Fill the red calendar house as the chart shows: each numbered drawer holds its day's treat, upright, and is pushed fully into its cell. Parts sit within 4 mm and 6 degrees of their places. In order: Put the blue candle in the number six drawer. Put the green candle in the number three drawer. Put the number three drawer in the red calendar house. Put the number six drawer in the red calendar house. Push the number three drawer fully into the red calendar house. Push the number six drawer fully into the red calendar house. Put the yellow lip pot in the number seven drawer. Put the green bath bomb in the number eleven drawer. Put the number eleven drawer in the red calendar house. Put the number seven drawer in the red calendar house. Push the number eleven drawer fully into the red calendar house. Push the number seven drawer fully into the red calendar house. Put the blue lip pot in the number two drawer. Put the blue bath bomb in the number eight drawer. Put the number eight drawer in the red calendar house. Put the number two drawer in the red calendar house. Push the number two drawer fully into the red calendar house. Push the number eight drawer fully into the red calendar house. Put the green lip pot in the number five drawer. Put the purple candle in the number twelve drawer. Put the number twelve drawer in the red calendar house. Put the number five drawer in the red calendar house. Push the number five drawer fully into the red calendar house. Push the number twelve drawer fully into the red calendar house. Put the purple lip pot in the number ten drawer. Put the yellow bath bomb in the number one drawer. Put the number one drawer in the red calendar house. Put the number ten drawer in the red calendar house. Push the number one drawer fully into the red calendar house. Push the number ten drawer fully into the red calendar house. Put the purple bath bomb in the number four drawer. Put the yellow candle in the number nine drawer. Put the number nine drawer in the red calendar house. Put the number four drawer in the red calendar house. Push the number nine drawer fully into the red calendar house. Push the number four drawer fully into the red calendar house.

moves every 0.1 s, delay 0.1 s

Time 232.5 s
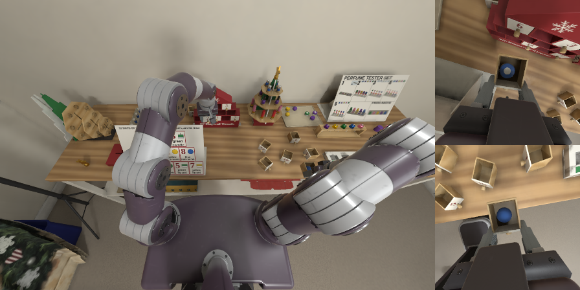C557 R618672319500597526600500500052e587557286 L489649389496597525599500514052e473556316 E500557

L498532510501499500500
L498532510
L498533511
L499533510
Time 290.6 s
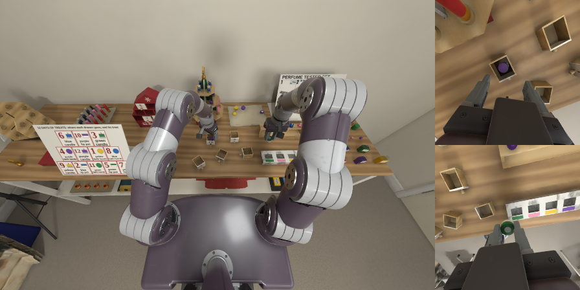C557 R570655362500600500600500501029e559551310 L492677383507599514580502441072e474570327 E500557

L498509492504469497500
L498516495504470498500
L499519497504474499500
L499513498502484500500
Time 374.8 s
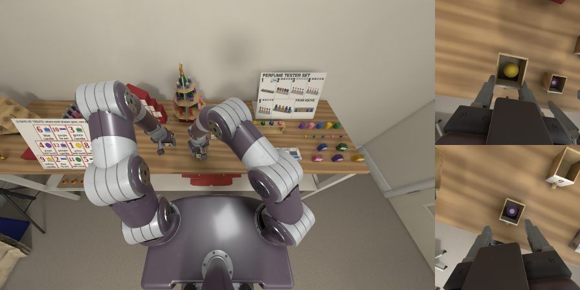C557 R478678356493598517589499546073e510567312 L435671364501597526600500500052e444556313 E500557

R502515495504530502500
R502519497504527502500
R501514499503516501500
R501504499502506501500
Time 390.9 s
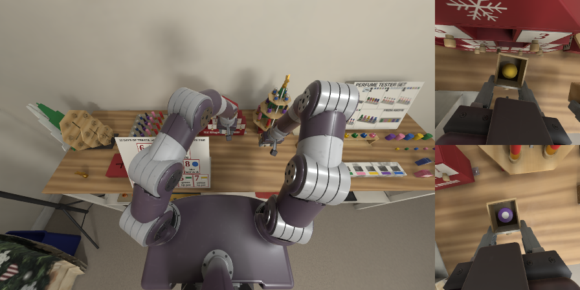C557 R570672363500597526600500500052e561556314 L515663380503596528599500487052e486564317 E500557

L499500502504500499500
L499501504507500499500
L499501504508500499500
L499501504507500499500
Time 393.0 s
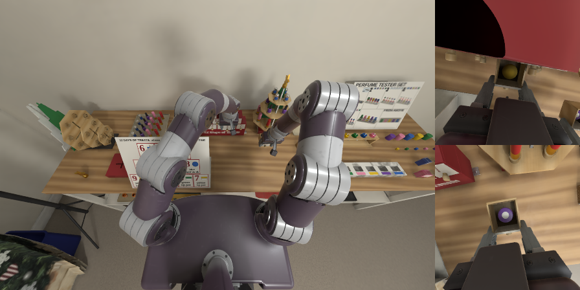C557 R570672363500597526600500500052e561556314 L516664388500596527600500501052e488569321 E500557

L500498509
L500498512502500499500
L500498511
L499498507
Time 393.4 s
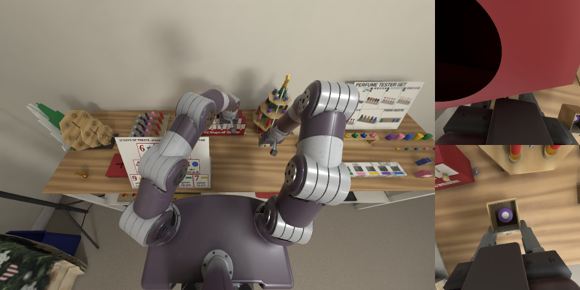C557 R570672363500597526600500500052e561556313 L516664391500596528600500501052e488571323 E500557

L499498502501500500514
L500498499501500500510
L500498499
L499499499
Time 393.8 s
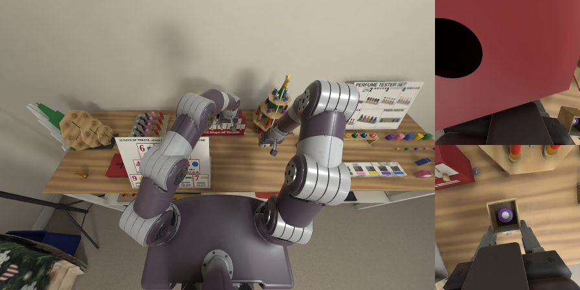C557 R570672363500597526600500500052e561556314 L517663393500596528600500501062e488572324 E500557

L498499497
L498499487
L499500477
L499506477499500500500
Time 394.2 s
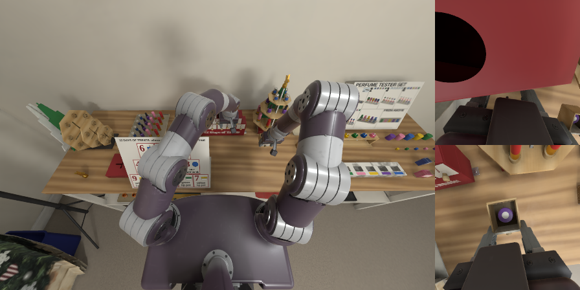C558 R570672363500597526600500500052e561556313 L516663390500596529600500501062e488571322 E500557

L500511483498500500500
L499509491
L499503497
hold
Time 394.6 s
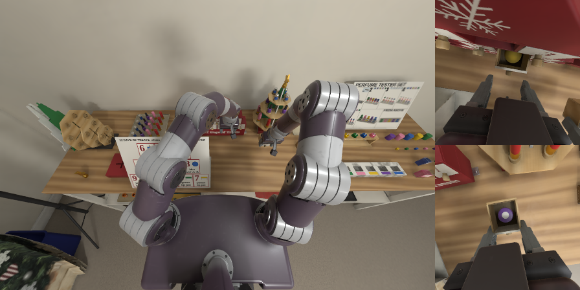C557 R570672364500597526600500500052e561556314 L517667384500596527600500501062e489569320 E500557

L499499499499500500460
L499499499500500500460
L499499499500500500466
hold
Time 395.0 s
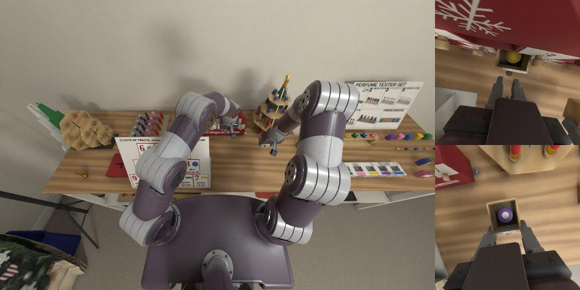C557 R570672363500597526600500500052e561556314 L517667384500596527600500501008e489569321 E500557

L499499500
L499499505
L499499510
L499499512
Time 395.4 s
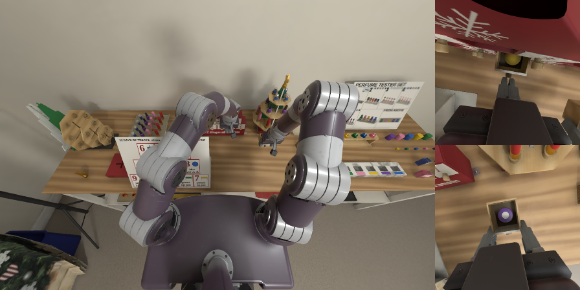C557 R570672364500597526600500500052e561556314 L517667386500596526600500501004e489570321 E500557

L499499513
L499499513
L499499512
L499499507
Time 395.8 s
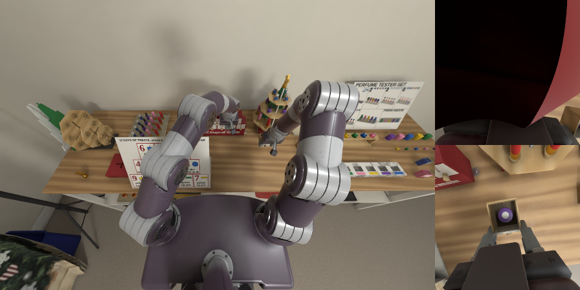C557 R570672363500597526600500500052e561556314 L517667392500597526600500501004e489574324 E500557

hold
hold
R499485499 L493489493
R499470499 L485479486
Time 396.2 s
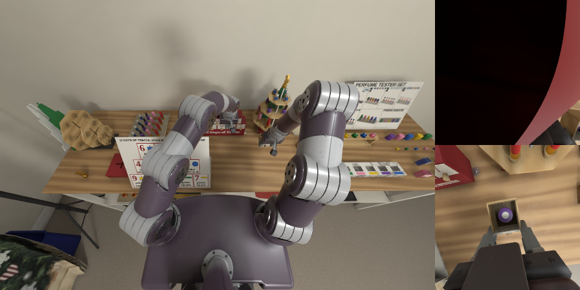C557 R570672363500597526600500500052e561556314 L516667393500597526600500501004e489575325 E500557

R497461499 L475467482
R493460499 L467460480
R487461500500498500500 L463456481
R481465502500497500500 L462459482
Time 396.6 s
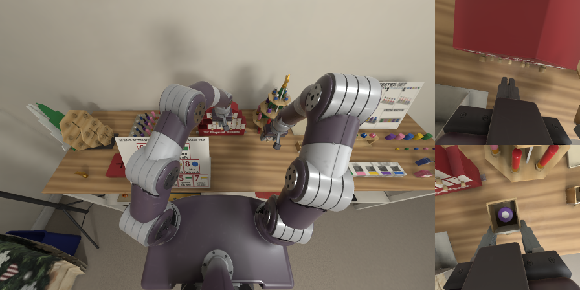C557 R568656364500596526600500500052e559547306 L506653386500596527600500501004e482562318 E500557

R475470504500497500500 L459463482499499500500
R469474505500497500500 L454468482
R465479506500497500500 L450476482
R463485507500496500500 L447484483
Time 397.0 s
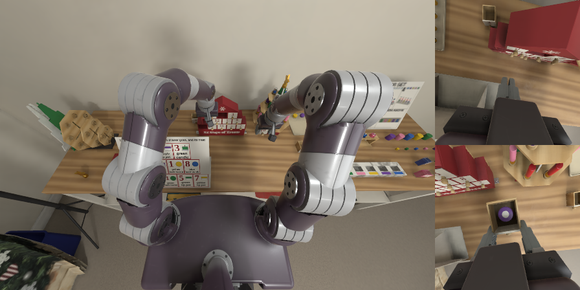C557 R558644366499597526600500504052e554542299 L488638379501596527600499502004e471548308 E500557

R461491508e492501501 L444491484e475483485
R460496509500497501500e485504505 L443496484
R460500509500497501500e485505509 L442499485
R461503509e484506511 L443500485
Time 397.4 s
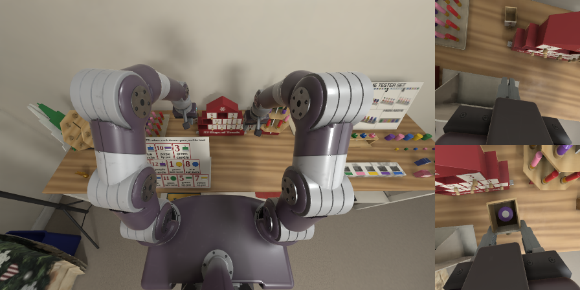C557 R542642369498597525600499509052e548542299 L466636373501596527600499501004e461542300 E500557

R461503510501498501500e484507511 L443500485500500500500
R461503510501497501500e483508511 L445500485
R461503509e482509511 L450500486
R462504509500498500500e482510511 L459500488
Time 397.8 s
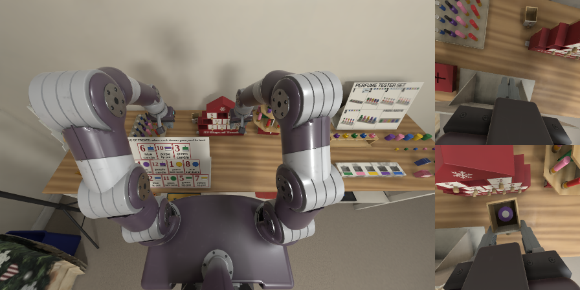C557 R526643374497597526599500512052e541545304 L443636367501596527600498501004e452540296 E500557

R466509509500497500500e483512513 L476500493
R473515508e485513514
R485518510e490514515
R495518511e494514515 L501499498
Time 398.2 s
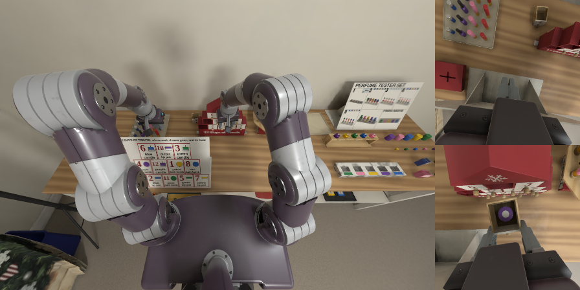C557 R513648378497597525599499514052e534550309 L434636365501596527600499501004e448540295 E500557

R500511507e498509509
Re500503503
R501500499
hold
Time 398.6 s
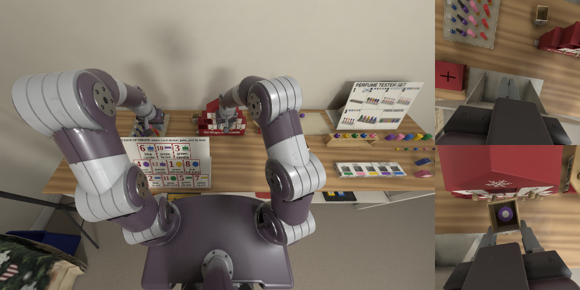C557 R512652380497597525599499515052e532553313 L434636365500596527600499501004e448539294 E500557

hold
hold
hold
L501499499
L502499499
